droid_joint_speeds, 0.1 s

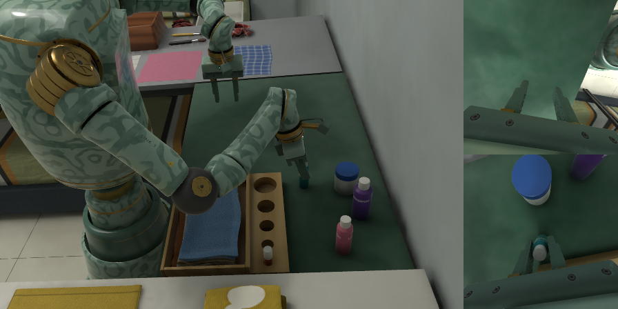R joints 49 26 -51 94 72 -113 92, 540 -170 818, 26 -3 -96, -16 -99 -1, 25. L joints 79 31 -84 121 114 -117 28, 376 91 908, 0 1 -100, -99 17 0, 45. Torso joints 309. Base. Camera 343 -954 1537, 2 78 -63, 99 -11 -10

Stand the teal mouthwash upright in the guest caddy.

[0.07, 0.07, 0.04, 0.19, 0.24, -0.26, 0.19, 0.80, 0.00, 0.00, 0.00, 0.00, 0.00, 0.00, 0.01, 0.59, 0.000, 0.000, 0.000, 0.00]
